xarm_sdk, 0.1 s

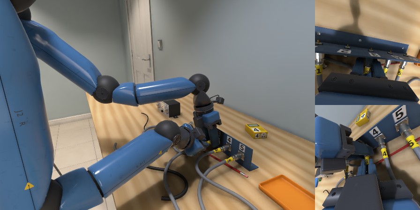R 545 -150 894, 83 17 -54, -16 -84 -52, 11. L 591 -152 884, 14 -20 -97, -19 -97 17, 25. Base. Camera 92 -556 1262, 51 79 -34, 82 -56 -5
right.set_servo_cartesian([544.6, -149.8, 893.5, -136.1, -41.9, -43.6])
right.set_gripper_position(95)
left.set_servo_cartesian([590.8, -151.9, 883.9, 170.0, -10.2, -9.5])
left.set_gripper_position(226)
base.move(0.0, 0.0, 0.0)

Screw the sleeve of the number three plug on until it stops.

right.set_servo_cartesian([545.2, -148.6, 893.2, -136.1, -42.0, -43.6])
right.set_gripper_position(213)
left.set_servo_cartesian([591.7, -150.1, 883.6, 170.2, -10.1, -9.4])
left.set_gripper_position(215)
base.move(-0.2, -0.1, 0.0)
